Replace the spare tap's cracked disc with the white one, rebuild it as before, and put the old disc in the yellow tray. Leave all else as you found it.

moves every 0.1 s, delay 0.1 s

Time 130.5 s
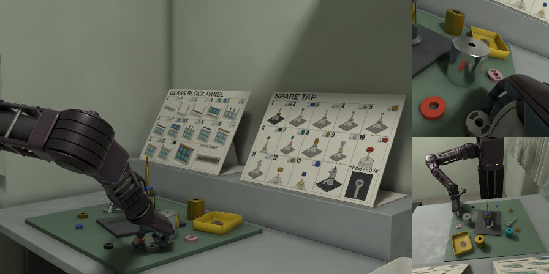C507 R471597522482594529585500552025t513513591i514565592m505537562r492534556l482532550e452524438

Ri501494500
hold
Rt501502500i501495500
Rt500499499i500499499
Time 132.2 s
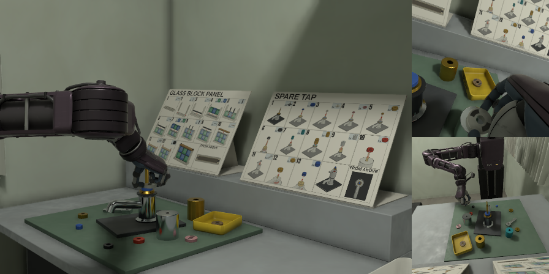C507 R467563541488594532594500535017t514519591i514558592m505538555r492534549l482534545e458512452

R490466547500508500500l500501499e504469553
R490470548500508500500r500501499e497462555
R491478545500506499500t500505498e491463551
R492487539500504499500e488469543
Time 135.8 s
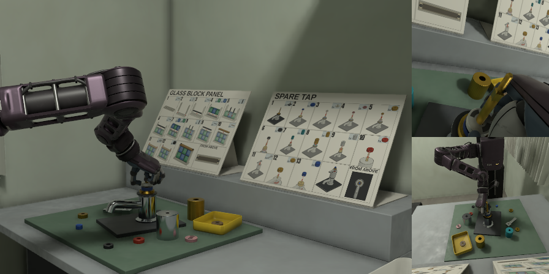C507 R462572571493594533598500520017t514518591i514558592m505537556r492535550l482534545e459505492

Rt500496500i500503500l500500499
Rt499494500i500505499
Rt499494500i499506500m500499503r500500502l500500501
Rt499499500i499504500m500499504
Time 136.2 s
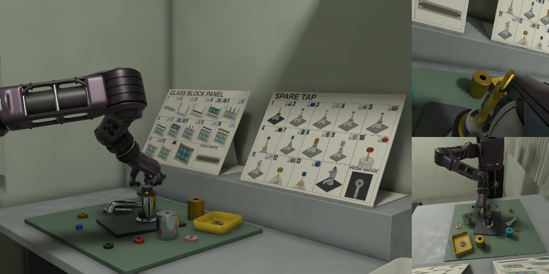C507 R462572572493594533598500520024t513514591i514562591m505537556r492535550l482534544e459506492

R499498500t500501500m500500505l501499504
R499491500m500500504r500500502
R498481500l500500503e498487497
R498471500l500500501e497481495
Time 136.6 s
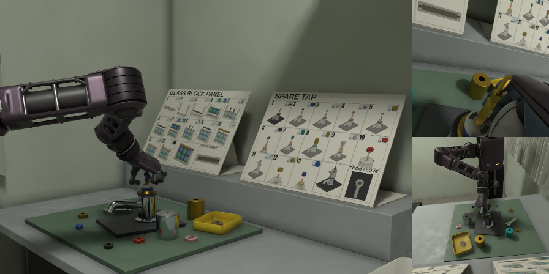C507 R462570571493594533598500520025t513514591i513565592m505537561r492535552l482533548e459505491

R498465500r500500502l500500501e496479495
R499463500l500500501e496480493
R500467499t500499500i500501500e497483491
R506479492500497500500r500499501l500500501e500491483
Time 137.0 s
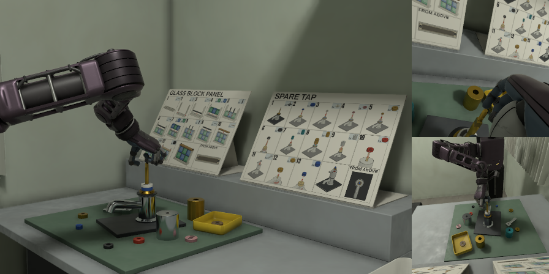C507 R462556571493594533598500520025t513514591i513565592m505537562r492535554l482533549e458497489

R513492485500493500500e503499474
R520506477500487500500
R524514472501483500500
R524520471501481500500
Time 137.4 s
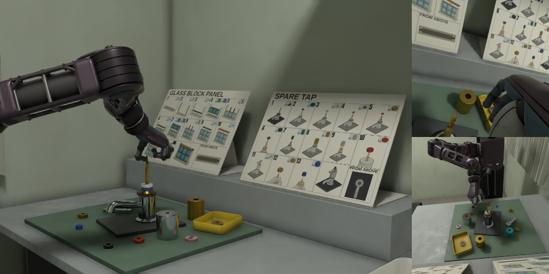C507 R468554564489594532595500533026t513513591i513566592m505537562r492534555l482533550e459496479

R523523472500481499500
R523524474499481499500e499513471
R522526475499481500500e499516476
R521526475500481500500e499520479
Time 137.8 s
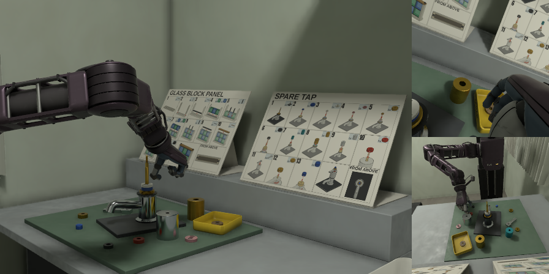C507 R478564553480594528582500557026t513513591i513566592m505537562r492534555l482533550e460504463

R521529475500481500500
R520531477500480499500
R519532480500481499500
R516534482500482499500
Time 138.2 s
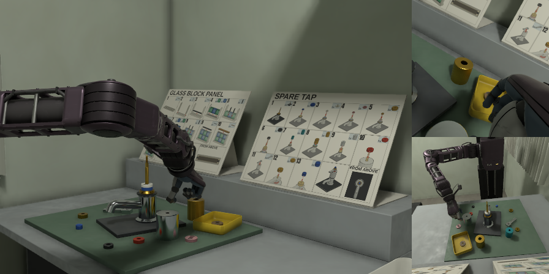C507 R487576543473594522563500577026t513513591i513566592m505537562r492534555l482533550e459512457

R513535484500484500500
R508531490500489500500
R503525495
R500514498500499499500
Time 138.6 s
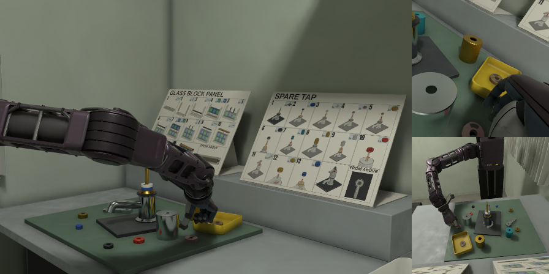C507 R492590537469594516548500588026t513513591i513566592m505537562r492534555l482533550e460524458

hold
hold
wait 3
R499499501
hold
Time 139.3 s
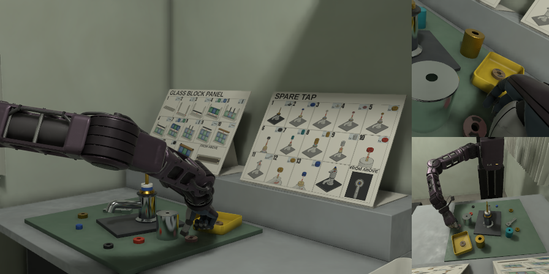C507 R493593536470594516548500588026t513513591i513566592m505537562r492534555l482533550e460527459

R498499501
hold
hold
R499504500
R499509500
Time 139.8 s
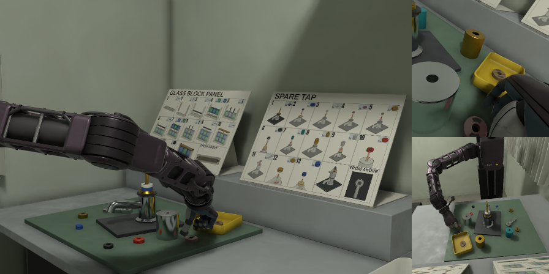C507 R492593537470594516548500588026t513513591i513566592m505537562r492534555l482533550e460527459

R499512500
R499511500t501505500i501495500
R499507500
R499503500i501495500
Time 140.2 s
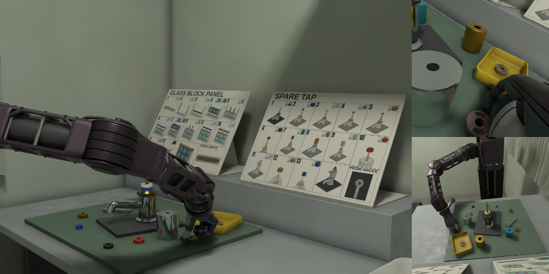C507 R493597536470594516548500588025t513514591i513565592m505537562r492534555l482533550e460529460

Ri500495500
Ri500495500
Rt500498500i500499500
Rt500500499i501498499
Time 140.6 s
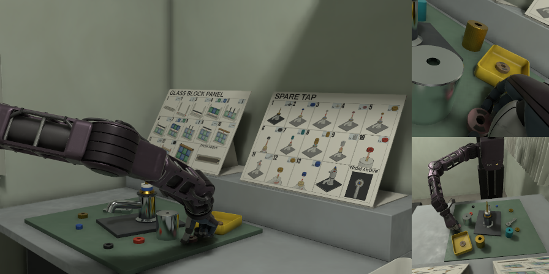C507 R493598536470594516548500588018t514517591i514559592m505537562r492534555l482533550e460530460

Rt500504499i501496498m500500498r500500498l500500498
Rt500506498i501494497m500500497l501500498
Rr500500497
Rt500506499i500494499m500500497l501500498
